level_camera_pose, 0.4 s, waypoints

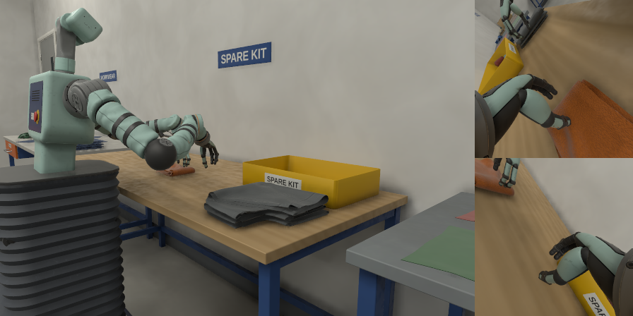R -112 243 1363, 7 99 12, 48 -14 87, 37, tips 13 14 104, 17 64 105, 3 64 105. L -269 289 1640, -8 99 9, -63 -12 77, 49, tips 12 -8 105, 18 -70 105, 3 -70 105. Base. Camera 349, 0 16 99, 100 0 0
R472561591507599512548486587037t500500500i500500500m500500500 L433572660492599509437488577049t500500500i500500500m500500500 B500500500

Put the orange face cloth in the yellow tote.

R472561591506599512548486587037m500501500 L434577659491599511437486577050t500499500i500499500m500499500
